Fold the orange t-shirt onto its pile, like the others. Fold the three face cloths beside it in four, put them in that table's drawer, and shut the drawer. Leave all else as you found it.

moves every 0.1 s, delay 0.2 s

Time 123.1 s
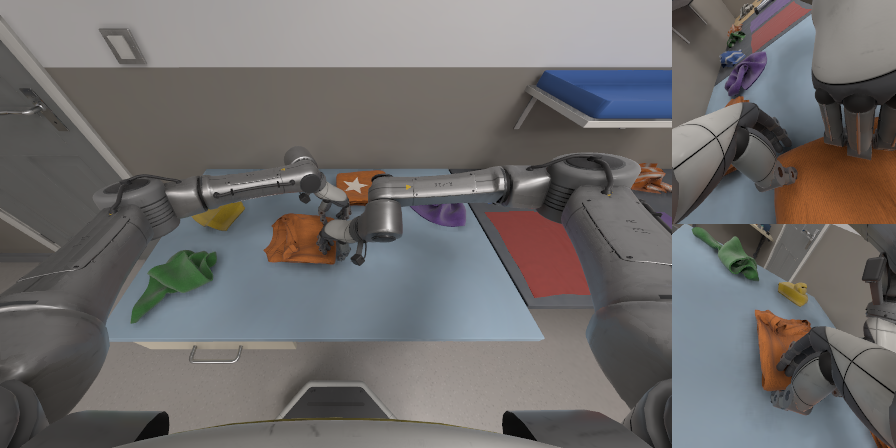C548 R500639339495600504418493557032t515527634i525575636m507575635r489575631e605563318 L499639371487599497402487483032t515473634i525425636m506425635r489425631e409576321 E500548

hold
R499499499 L499499499
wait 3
R500500499 L500500499
R499501499 L499501499
L499502499
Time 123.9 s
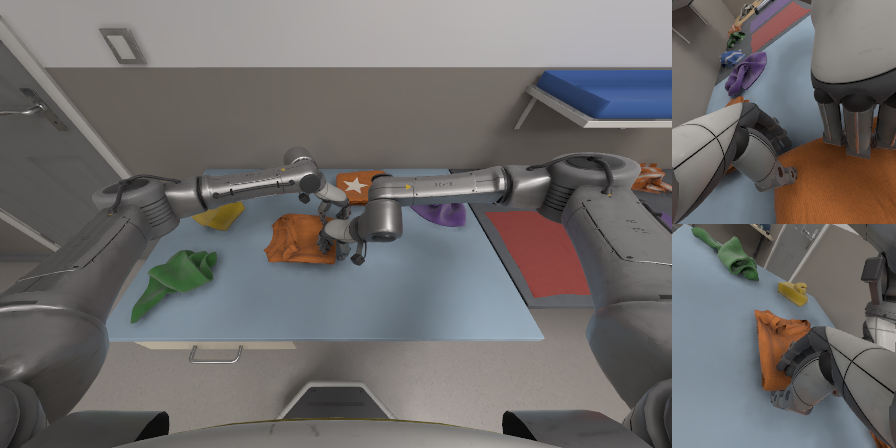C548 R500639339495600504418493558032t515527634i525575636m507575635r489575631e605563318 L499639371487599497402487483032t515473634i525425636m506425635r489425631e409576321 E500548

R500501499 L499502499t500500501
R500501499 L500502499
R500501499 L500502499
L500502499
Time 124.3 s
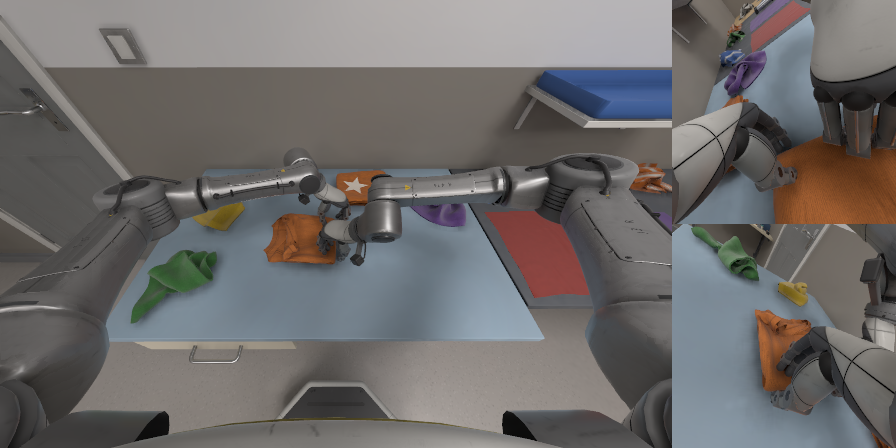C548 R500640339495600504418493557032t515527634i525575636m507575635r489575631e605563318 L499640371487599497402487483032t515473634i525425636m506425635r489425631e409577320 E500548

R500501499 L499503499
L499503499t500500499
R500501499
hold
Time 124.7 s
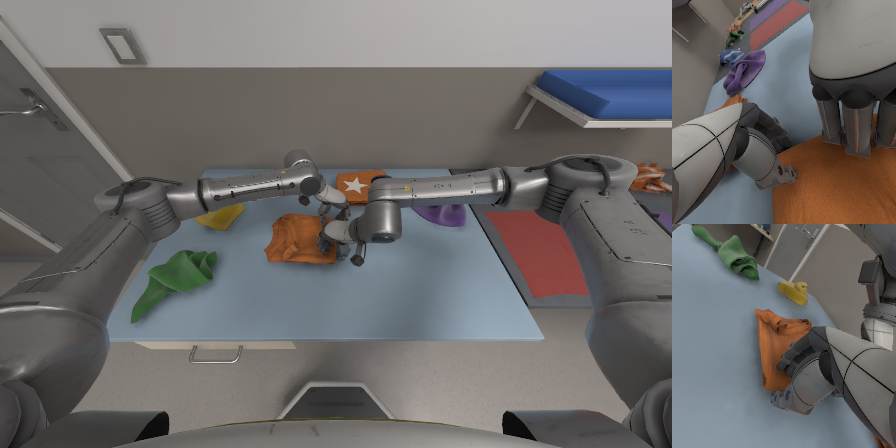C548 R500641339495600504418493558032t515527634i525575636m507575635r489575631e605564318 L499642371487599497402487483032t515473635i525425636m506425635r489425631e409578320 E500548

R500501499 L500501499
hold
R500501499 L500501499
R499501499 L499501499
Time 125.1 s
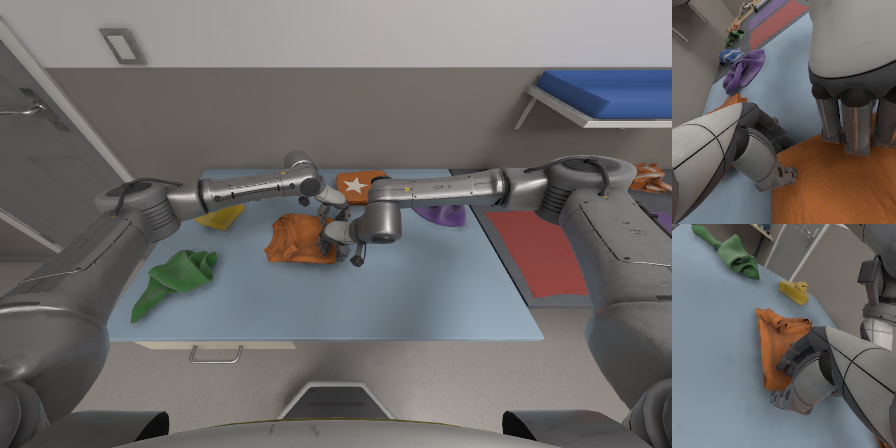C548 R500641339494600504418493557032t515527634i525575636m507575635r489575631e605564318 L499642371487599497402486483032t515473634i525425636m506425635r489425631e409578320 E500548

hold
R500500499 L500501499500500500500
hold
hold
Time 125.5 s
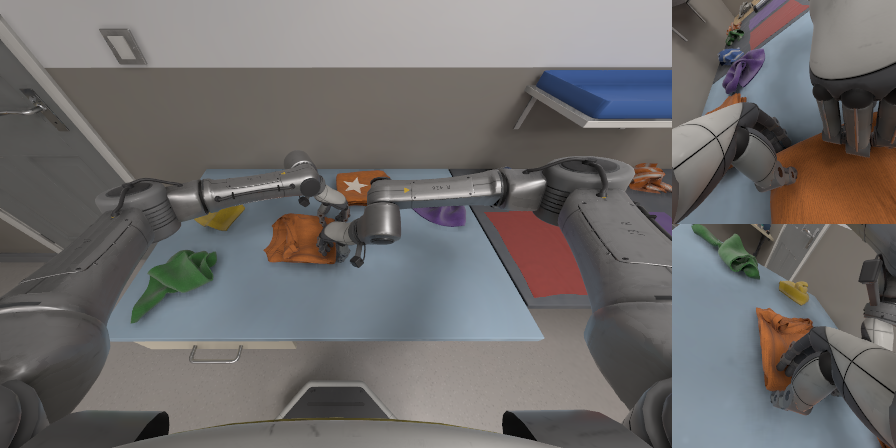C548 R499641339494600504418493558032t515527634i525574636m507575635r489575631e605564318 L498642371487599497402486483032t515473634i525425636m506425635r489425631e409578320 E500548

Lt500499501
Rm499500500
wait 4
Ri500500499m501500500
Lt500500499
hold
Ri500501500m500501500
hold
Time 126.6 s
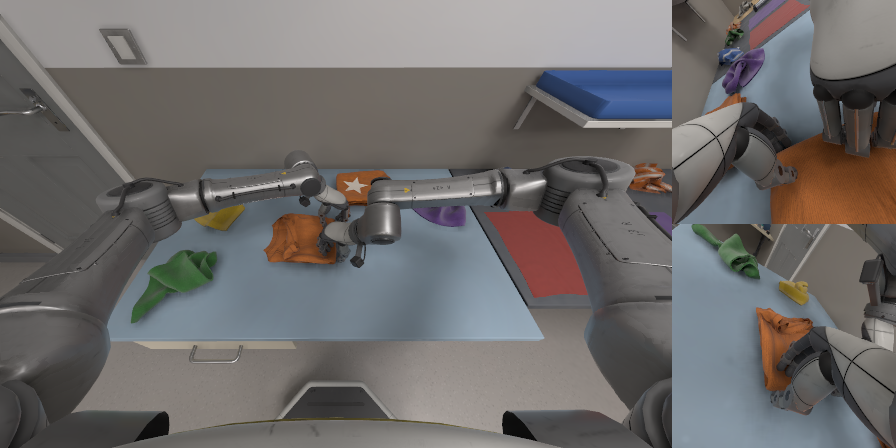C548 R500641339494600504418493558032t515527634i525574635m507574635r489575631e605564318 L499642371486599497403486483031t515473634i525425636m506425635r489425631e409578321 E500548

hold
Ri500500501
hold
hold
Rm500500501
Lt500499501
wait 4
R500501499502500502500 L499501499500500501500
R500503498504500505500 L500502499500500502500
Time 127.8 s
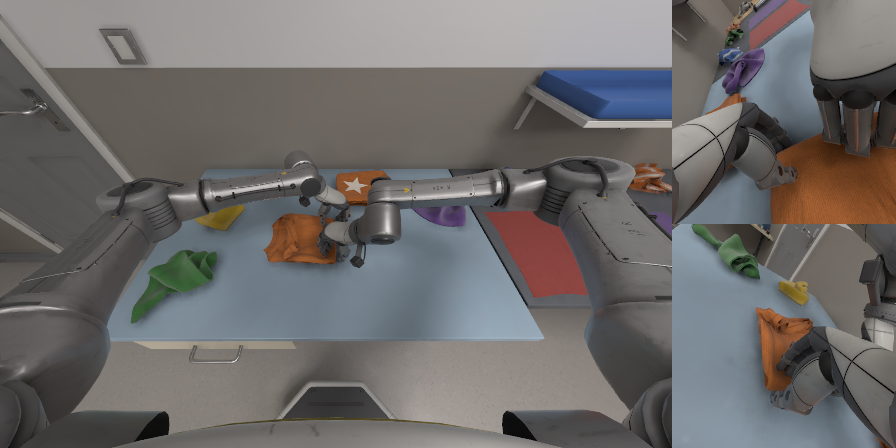C548 R500641339494600504418493558032t515527634i525575636m507575636r489575631e605564318 L499642371486599497403486483031t515473635i525425636m506425635r489425631e409578321 E500548

R501504498506500508500 L500503499500500503500
R502503498506500509500m500500499 L500502499499500503500t500501499
R501502498505500507500 L500502499499500503500
R500502499
